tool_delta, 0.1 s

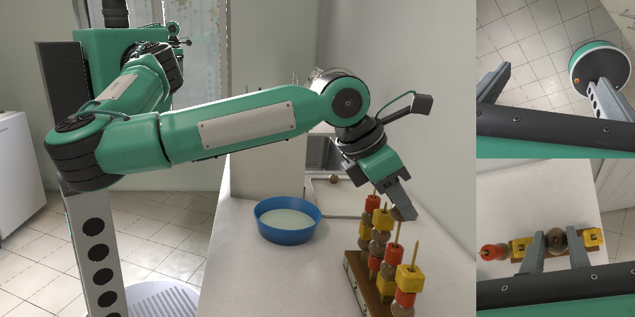R 260 261 463, 58 82 -3, -4 0 -100, 27. L -314 191 1702, 0 100 0, 55 0 -84, 110. Base. Camera 1409, 0 36 93, 100 1 0

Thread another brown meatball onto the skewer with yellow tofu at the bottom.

R494500509500500500499 L500500500 B500500500
